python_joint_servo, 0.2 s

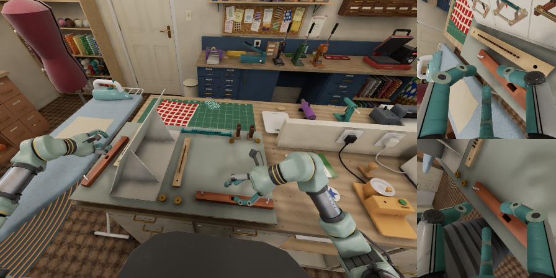R joints 25 26 -26 119 -143 108 -74, 403 -48 1010, 2 71 -70, 4 -70 -71, 54, tips 0 -35 146, 30 18 147, -30 17 147. L joints 10 58 0 87 -126 57 -149, 562 539 1011, 76 -12 -64, -44 -82 -37, 40, tips 0 28 146, 24 -14 146, -24 -14 146. Torso joints 504. Base. Head 7 44. Camera 107 12 1542, 71 8 -70, 11 -99 0
right.servo_j([0.432, 0.460, -0.453, 2.080, -2.490, 1.892, -1.298])
right.gripper.move(0.054)
right.move_thumb(0.000, -0.035, 0.146)
right.move_index(0.030, 0.018, 0.147)
right.move_middle(-0.030, 0.017, 0.147)
left.servo_j([0.170, 1.014, -0.004, 1.515, -2.197, 0.991, -2.599])
left.gripper.move(0.040)
left.move_thumb(0.000, 0.028, 0.146)
left.move_index(0.024, -0.014, 0.146)
left.move_middle(-0.024, -0.014, 0.146)
torso.move(0.504)
base.move(0.000, 0.000, 0.000)
head.move(0.114, 0.775)

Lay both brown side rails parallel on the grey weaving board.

right.servo_j([0.388, 0.426, -0.476, 2.018, -2.507, 1.840, -1.294])
right.gripper.move(0.055)
right.move_index(0.031, 0.018, 0.147)
right.move_middle(-0.031, 0.018, 0.147)
left.servo_j([0.150, 0.969, -0.005, 1.448, -2.187, 0.910, -2.640])
left.gripper.move(0.042)
left.move_thumb(0.000, 0.029, 0.146)
left.move_index(0.025, -0.014, 0.147)
left.move_middle(-0.025, -0.014, 0.147)
